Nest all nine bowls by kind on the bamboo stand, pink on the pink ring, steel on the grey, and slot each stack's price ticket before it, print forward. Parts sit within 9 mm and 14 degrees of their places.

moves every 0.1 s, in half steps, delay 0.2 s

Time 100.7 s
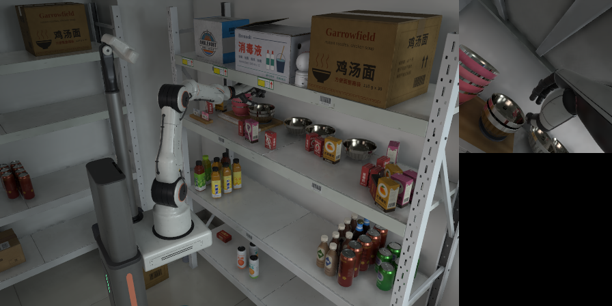C526 R533655727561569539549428550034t522539677i534594678m509594677r486557594l470556585e443607589

R549506448506488502500
R549508448503490502500
R550506449503492502500
R549508451502492504500
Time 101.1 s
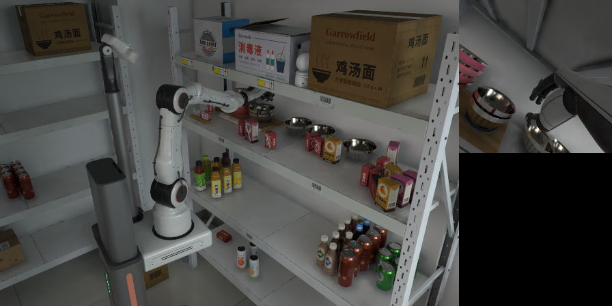C526 R544657717556567549544426551034t522539677i534594678m509594677r486557594l470556585e443605582

R548510453499494504500
R547512454499494504500
R547512454498494503500
R547516454497494505500
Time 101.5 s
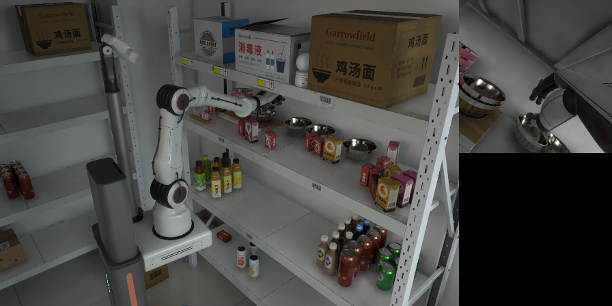C526 R554659708551569552544428554034t522539677i534594678m509594677r486557594l470556585e445605580

R545522458496494507500
R543528461496494507500
R537536467497492508500
R529544474497492508500
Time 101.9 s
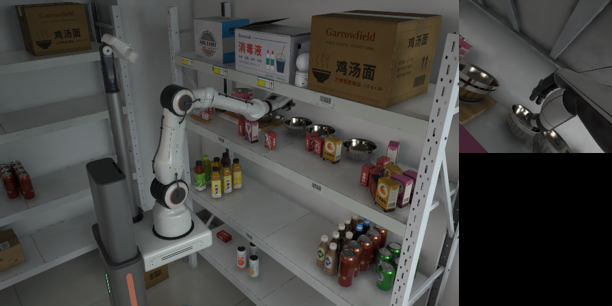C526 R564665699545573552544431558034t522539677i534594678m509594677r486557594l470556585e449606580

R519540482498494506500
R509528489498496503500
R502512494499498502500
hold
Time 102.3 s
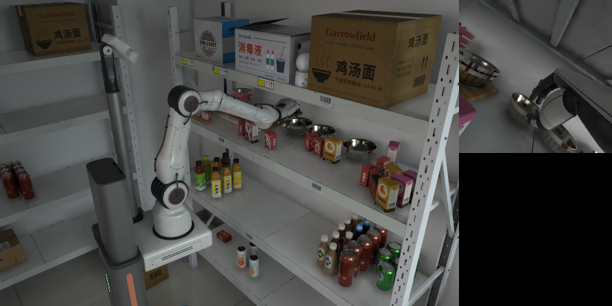C526 R569674695539576552544435562034t522539677i534594678m509594677r486557594l470556585e454607582

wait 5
R497498498
hold
hold
hold
R503506502t500506500i500495500m500496501
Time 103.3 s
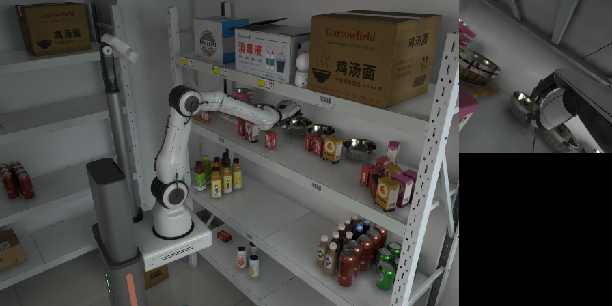C526 R568674695539576552544435562034t522539677i534594678m509594677r486557594l470556585e454607582

R507514507
R509520508i500495500m500495500
R507520504t499505500i500495500m500494500
R503520499t499505500i500495500m500494500
R499516497t500505500i500495500m500495500
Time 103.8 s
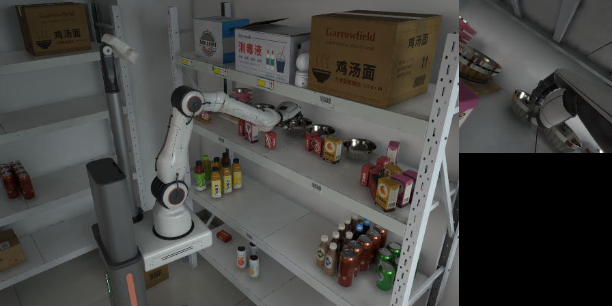C526 R570678697539576552544435562023t522545677i534588678m509589678r486557594l470556585e457609585

R498510496t500505500i500494500m500494500
Rt500505500i500495500m500494500
Rt500505500i500494500m500494500
Rt500505500i500499500m500494500
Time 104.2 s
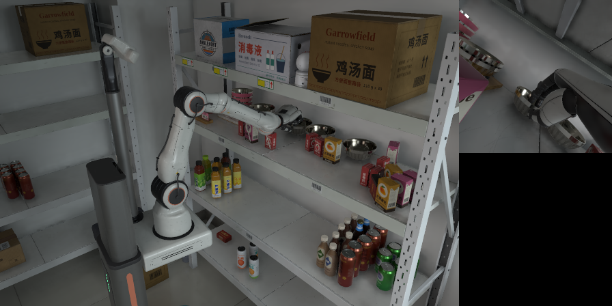C526 R570681697539576552544435562009t521551677i534582678m509582678r486557594l470556585e458609585

Rt500503499i499498499m500498499
Rt501509496i499495498m500496497r500501497l500500498
Rt501515494i498492497m499494495r500500496l501500496
Rt502516494i499492497m499492496r500500496
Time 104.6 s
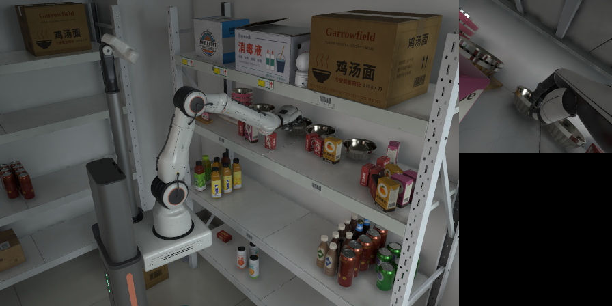C526 R570681697539576552544435562004t521553677i534580678m509579679r486557594l470556584e458609585

Rr500500496l501501496
Rr500500496l501501496
Rr500500496
Rr499501496l500501497
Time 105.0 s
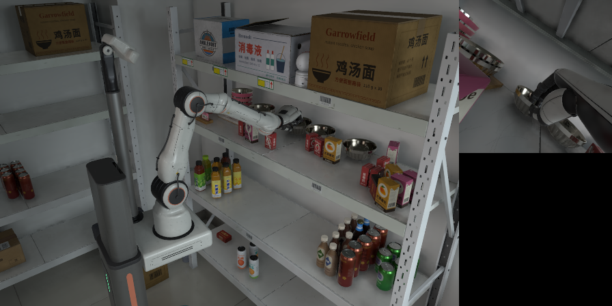C526 R570681697539576552544435562002t521555676i534578678m509578678r486557588l470556579e458609585

R499490497r499501496l500501497
R499480497
R499472497r500501497l500501497
R498470496
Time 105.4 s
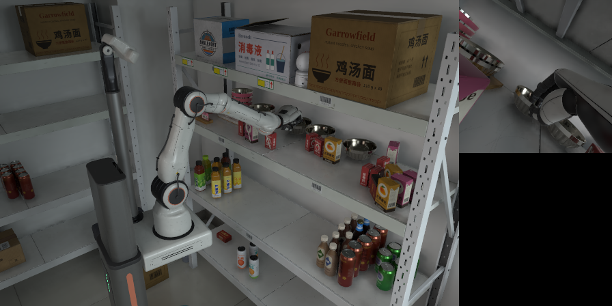C526 R570680697539576552544435562002t521555676i534578678m509578678r486558583l470558575e458609585

R497476498
R497484498r499502498l500501499
hold
R499496497
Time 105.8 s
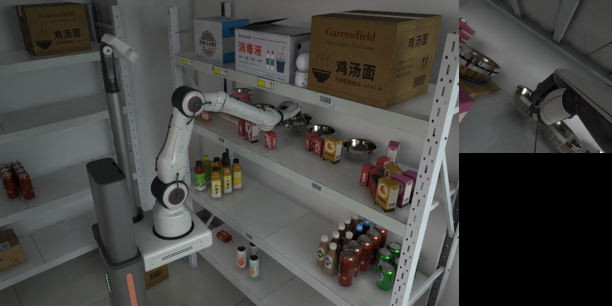C526 R570675697539576552544435562002t521555676i534578678m509578678r486558581l469559573e456608584

Rt501515495r500502499
hold
R498494496
R493478500501502498500
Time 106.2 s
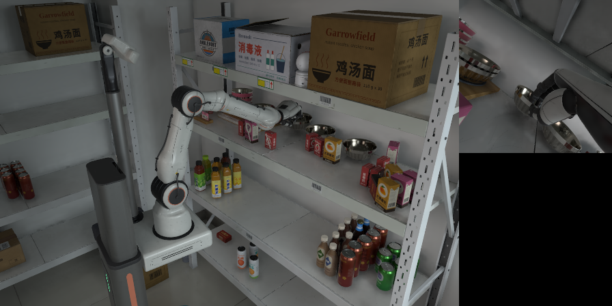C526 R570675697539576552544435562002t521555676i534578678m509578678r486561579l469559572e456608584

R487462506502504497500
R476448515504506493500
R466442523506508492500
R453446531506508494500
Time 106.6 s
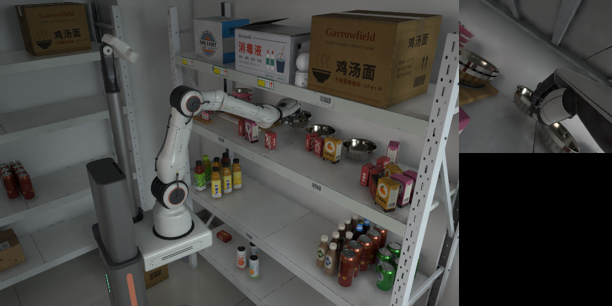C526 R569670698541575552545434560002t521555676i534578678m509578678r486561579l469559572e453607583

R444454537506506494500
R441460542507504497500
R438464546507502497500
R437468547507502497500
